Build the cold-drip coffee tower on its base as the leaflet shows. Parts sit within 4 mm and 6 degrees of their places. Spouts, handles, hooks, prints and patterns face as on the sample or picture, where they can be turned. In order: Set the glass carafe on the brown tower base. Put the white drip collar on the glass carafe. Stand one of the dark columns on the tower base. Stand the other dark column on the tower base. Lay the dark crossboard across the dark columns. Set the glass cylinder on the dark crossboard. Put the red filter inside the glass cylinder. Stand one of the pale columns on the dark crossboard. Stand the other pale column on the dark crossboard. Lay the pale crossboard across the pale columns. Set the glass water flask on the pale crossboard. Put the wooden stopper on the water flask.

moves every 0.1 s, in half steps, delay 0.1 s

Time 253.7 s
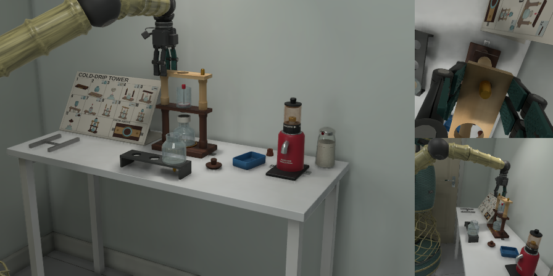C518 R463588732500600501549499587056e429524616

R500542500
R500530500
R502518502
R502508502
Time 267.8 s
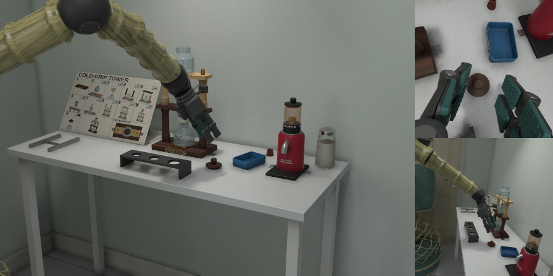C518 R501634673546585523545500411046e432524564

R502544500
R500528500500502498500
R500512502
R500502502
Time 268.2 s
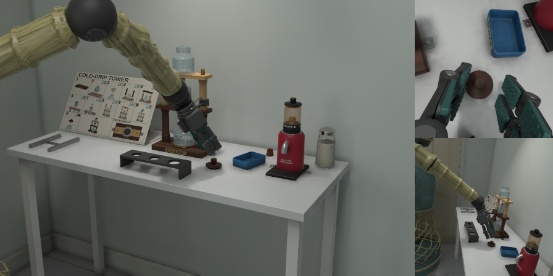C518 R502641673547585522543500410046e434527566

hold
hold
R507516505
R517532511
R519538511
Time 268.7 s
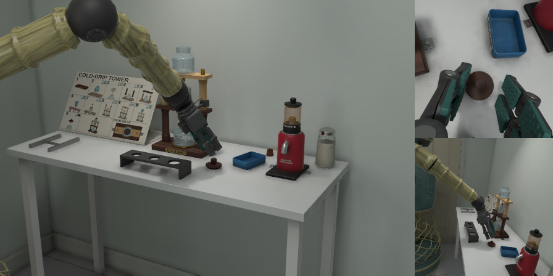C518 R503643674547585522543500410046e435530569

R517530509
R511522506
R509516505
R506510503
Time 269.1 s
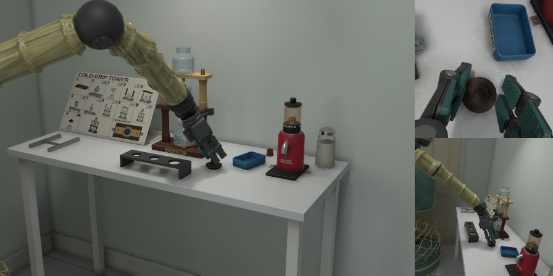C518 R506650675547585522543500410046e437533572

hold
hold
hold
R500498502500500500460
